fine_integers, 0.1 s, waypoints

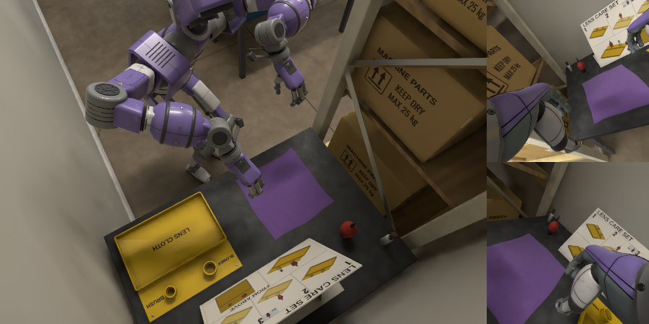R 525 -315 168, 0 0 -100, 98 -18 0, 51, tips 15 14 124, 21 80 126, 4 81 125, -12 80 122. L 474 -13 239, -1 0 -100, -98 18 1, 52, tips 15 -14 124, 21 -80 126, 4 -81 125, -12 -79 122. Base. Camera 738 -653 1110, -25 37 -90, 83 56 -1
52516,-31490,16803,-24122,-20123,22,5127,1515,1441,12441,2096,8037,12556,404,8097,12536,-1242,7974,12171,47438,-1349,23853,20054,-24151,-97,5158,1521,-1407,12444,2093,-8041,12555,409,-8089,12534,-1240,-7911,12163,0,0,0

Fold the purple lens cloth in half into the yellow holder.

53418,-31712,14925,-24513,-19707,-41,4710,1518,1701,12439,2095,7635,12556,405,7648,12537,-1243,7657,12170,49392,-3520,22423,19690,-24525,5,4750,1524,-1651,12444,2092,-7638,12554,410,-7639,12534,-1241,-7728,12162,-19,87,-7
